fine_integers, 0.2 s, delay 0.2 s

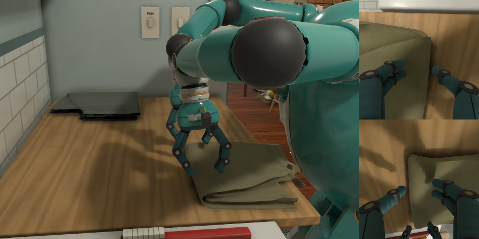R 360 180 57, -20 12 -97, -89 -45 13, 47, tips 0 -33 146, 12 32 147, -12 31 147. L 296 323 56, -20 11 -97, 89 44 -13, 47, tips 0 33 146, 12 -32 147, -12 -32 147. Base. Camera 143 1017 412, 27 -90 -33, -95 -30 2
36033,17997,5657,26383,-16503,-3675,4698,0,-3265,14550,1151,3174,14654,-1152,3112,14674,29594,32335,5600,-15479,-24658,111,4744,0,3259,14574,1152,-3195,14685,-1151,-3196,14700,0,0,0

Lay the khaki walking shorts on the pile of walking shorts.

36114,18002,3246,26381,-16530,-3752,4666,0,-3329,14553,1152,3147,14652,-1152,3157,14672,29618,32347,3237,-15433,-24630,132,4705,0,3294,14573,1151,-3168,14683,-1152,-3169,14699,-13,-2,1
